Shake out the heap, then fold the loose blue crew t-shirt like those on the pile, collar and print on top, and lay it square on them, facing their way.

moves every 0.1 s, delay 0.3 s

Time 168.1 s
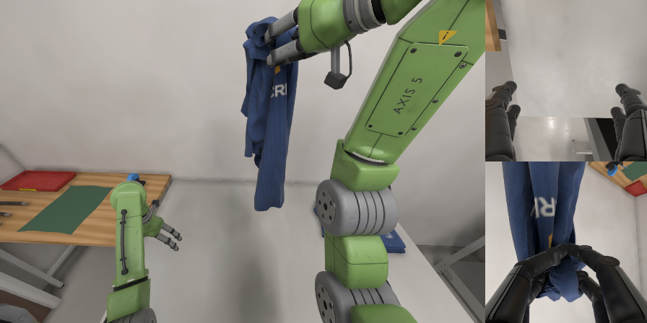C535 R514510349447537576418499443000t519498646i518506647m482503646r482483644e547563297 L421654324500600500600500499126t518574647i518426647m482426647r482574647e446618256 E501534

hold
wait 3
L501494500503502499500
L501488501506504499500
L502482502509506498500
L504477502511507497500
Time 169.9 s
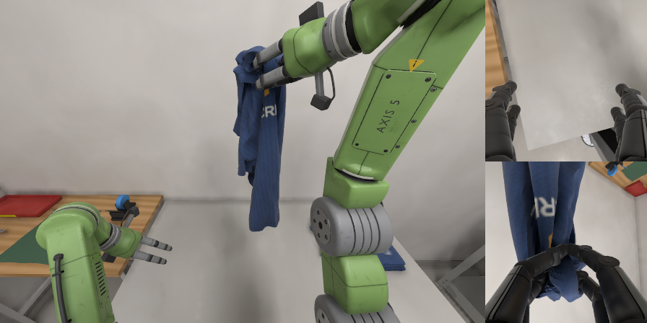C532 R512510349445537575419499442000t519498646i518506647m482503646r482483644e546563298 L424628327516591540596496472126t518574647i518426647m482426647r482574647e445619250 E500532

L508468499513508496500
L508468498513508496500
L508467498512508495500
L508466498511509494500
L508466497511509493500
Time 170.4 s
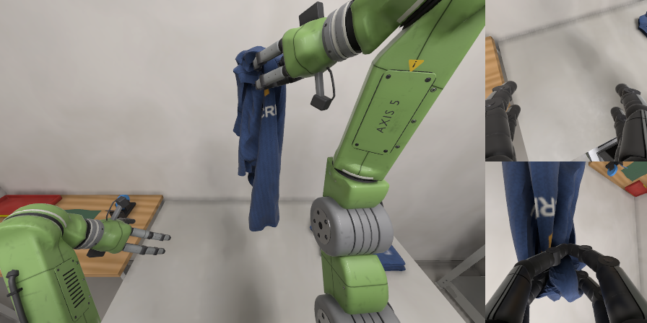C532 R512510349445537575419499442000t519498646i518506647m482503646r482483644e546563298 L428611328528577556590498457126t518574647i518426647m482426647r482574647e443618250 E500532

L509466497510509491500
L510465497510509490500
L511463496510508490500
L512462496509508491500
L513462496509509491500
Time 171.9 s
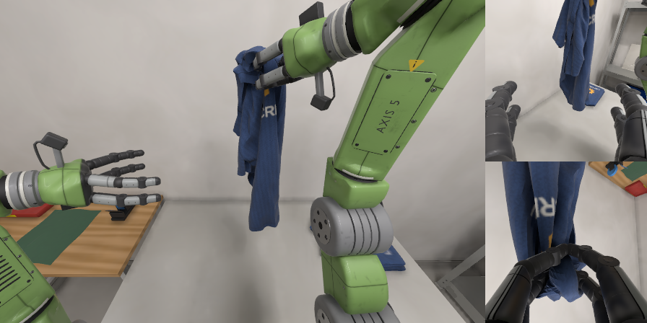C532 R512510349445537575419499442000t519498646i518506647m482503646r482483644e546563298 L450550324580518557559497419126t518574647i518426647m482426647r482574647e426605263 E500532

L507486498
L503495498502500498500
Le482513519
hold
hold
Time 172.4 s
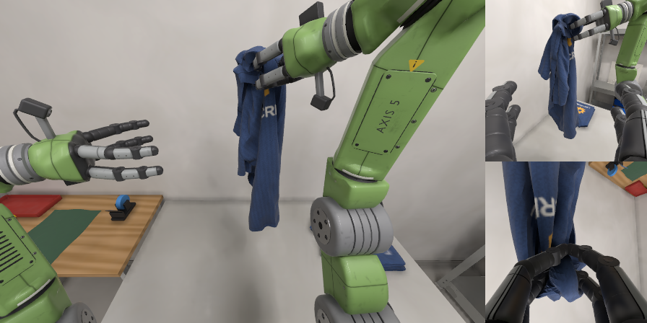C532 R512510349446537575419499442000t519498646i518506647m482503646r482483644e546563297 L455536323586504551551500414126t518574647i518426647m482426647r482574647e425602266 E500532

Le485508517
hold
Le484508517
L502499497
L502499497e485508517
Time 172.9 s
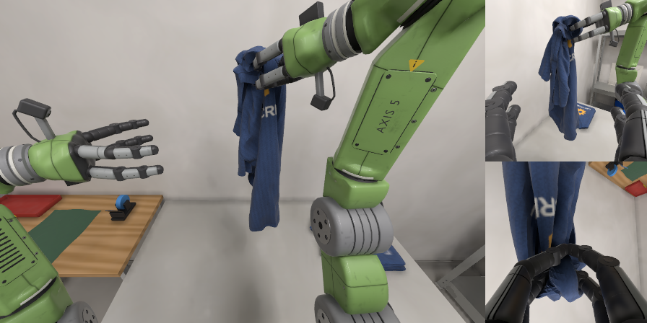C532 R512510349446537575419499442000t519498646i518506647m482503646r482483644e546563297 L455536323586503551551500414126t518574647i518426647m482426647r482574647e424604267 E500532

L502499497
Le484508517
hold
Le486506514
Le488505512
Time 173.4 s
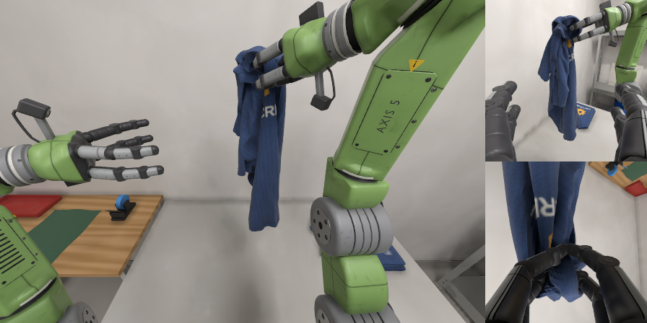C532 R512510349445537575419499442000t519498646i518506647m482503646r482483644e546563298 L456536322586503551551500414126t518574647i518426647m482426647r482574647e424604267 E500532

Le490504511
hold
Lt500498500i500502500m500502500r500498500
L503499501t500492500i500508500m500508500r500492500
L506498504t500488500i500512500m500512500r500488500
L509497508500501500500t500489500i500511500m500511500r500489500e500500512
L510497510t500492500i500511500m500511500r500489500e501499514
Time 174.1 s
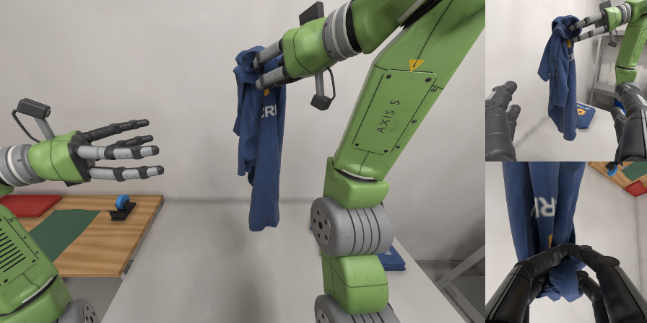C532 R512510349445537575419499442000t519498646i518506647m482503646r482483644e546563298 L456536322586503551551500414126t518573647i518427647m482427647r482573647e423605268 E500532

L511497512500501501500t500495500i500511500m500511500r500489500e504498513
L512496512t500495500i500511500m500511500r500489500e505495510
L512496511501501500500t500494500i500511500m500511500r500489500e506496510
L512496511t500493500i500511500m500511500r500489500e506497509
L512497511500501500500t500492500i500511500m500511500r500489500e506497511
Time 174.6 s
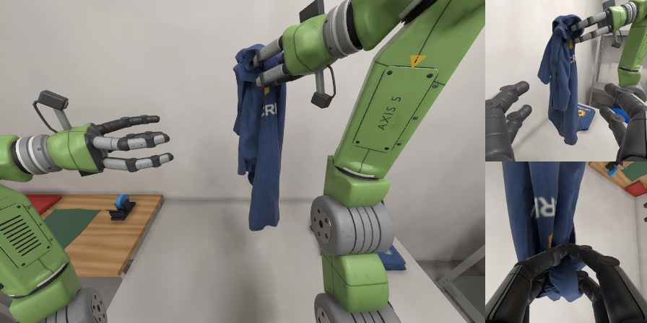C532 R512509349446538575419499442000t519498646i518506647m482503646r482483644e546562297 L460534328587504549549500413095t518557647i518446647m482446647r482554647e424603274 E500532

L512497511500501500500t500492500i500510500m500510500r500491500
L512497512500501500500t500491500i500505500m500505500r500495500
L512496512t500491500i500503500m500503500r500497500
L512496512500501500500t500492500
L512496511t500495499i500512498m500512498r500487498
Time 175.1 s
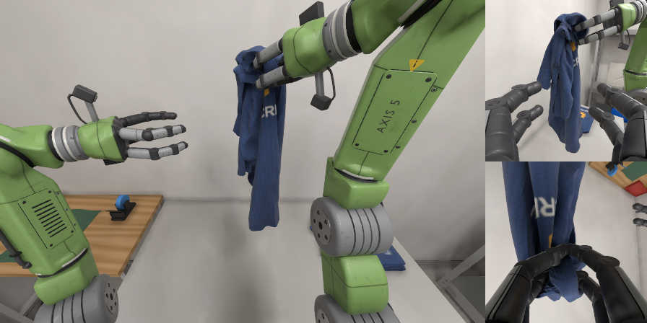C532 R512510349446537575419499442000t519498646i518506647m482503646r482483644e546563298 L466534334588504548548500412070t518547647i518461647m482461647r482539647e426602279 E500532

L511497511t500499500i500501500m500501500r500499500
L512496511500501500500t500499500i500498500m500498500r500502500
L512496511
L511496512501501500500
L511497512
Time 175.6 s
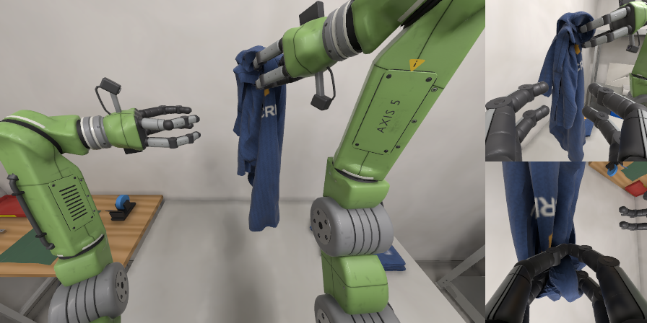C532 R512510349446537575419499442000t519498646i518506647m482503646r482483644e546563297 L472532342589504546546500411053t518537647i518468646m482468646r482532646e431599284 E500532

L512497511500501500500
L512497511
L511496511
L509496509
L507498506500501500500
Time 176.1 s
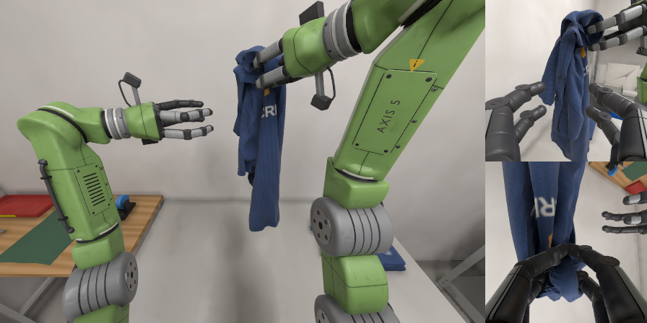C532 R512510349446537575419499442000t519498646i518506647m482503646r482483644e546563297 L478530349590504544544500410056t518536647i518464647m482464647r482536647e434596289 E500532

L504499502
hold
hold
hold
hold
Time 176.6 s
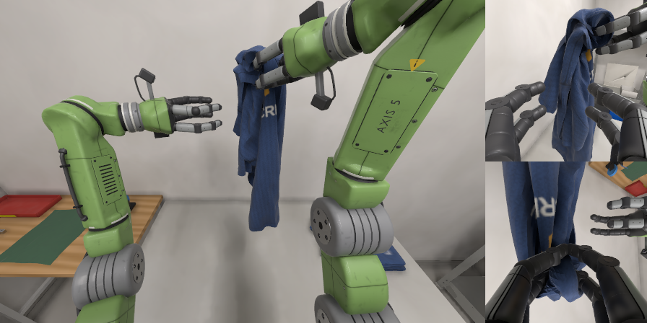C532 R512510349445537575419499442000t519498646i518506647m482503646r482483644e546563297 L481529353590504542543500409056t518536647i518464647m482464647r482536647e435594291 E500532

L500499499
hold
hold
hold
hold
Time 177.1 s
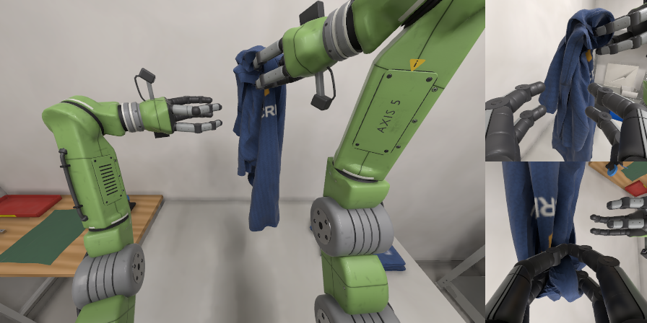C532 R512510349445537575419499442000t519498646i518506647m482503646r482483644e546563297 L481529353590504543543500410056t518536647i518464647m482464647r482536647e435594291 E500532

L503499499t500498500i500502500m500502500r500498500
L506499501t500495500i500505500m500505500r500495500
L510499503t500495500
L513498504t500495500i500505500m500505500r500495500
L514498505t500495500i500505500m500505500r500495500
L515499505t500495500i500505500m500505500r500495500
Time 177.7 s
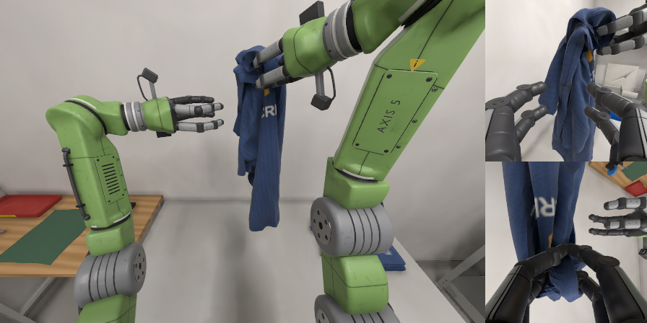C532 R512510349446537575419499442000t519498646i518506647m482503646r482483644e546563297 L483529354590504543543500410050t518533647i518467647m482467647r482533647e436594292 E500532

L514499505t500492498i500511498m500511498r500489498
L514498505t500499500i500502500m500502500r500498500
L513498505
L514499505
L514499504
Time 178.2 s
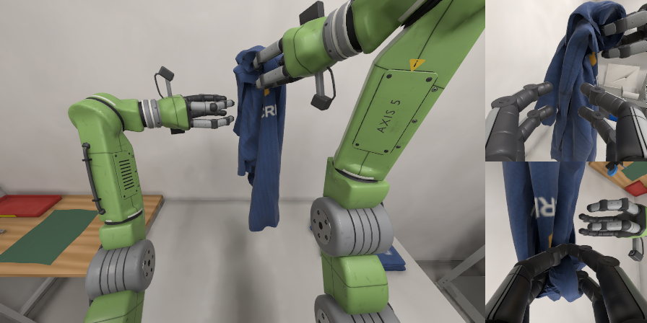C532 R512510349446537575419499442000t519498646i518506647m482503646r482483644e546563297 L491529358590504542542500409031t518524646i518477646m482477646r482523646e441593294 E500532

L514498504
L514498505
L513499505
L511499503
L508499501
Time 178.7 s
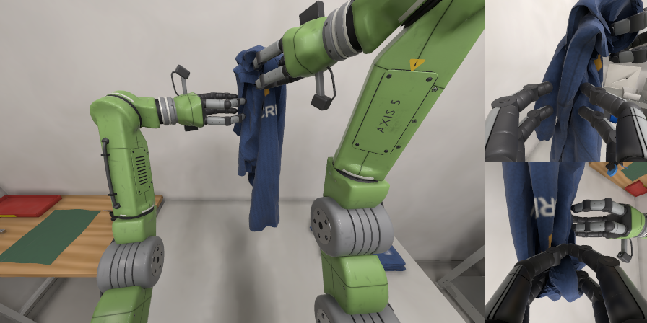C532 R512510349446537575419499442000t519498646i518506647m482503646r482483644e546563297 L497528361590504542543500409036t518526647i518474647m482474647r482526647e445592296 E500532

L504499500
hold
hold
hold
hold
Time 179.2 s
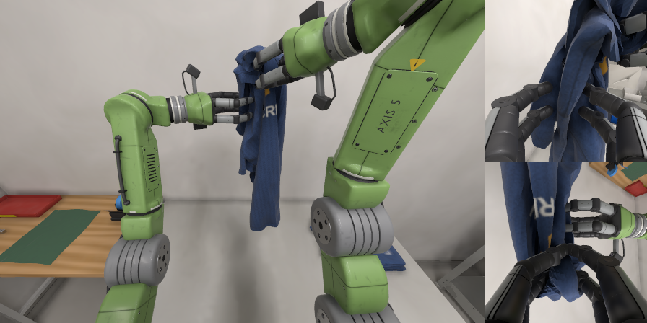C532 R512510349445537575419499442000t519498646i518506647m482503646r482483644e546562297 L501528363590504543543500410036t518526647i518474647m482474647r482526647e447592297 E500532

hold
hold
hold
hold
hold
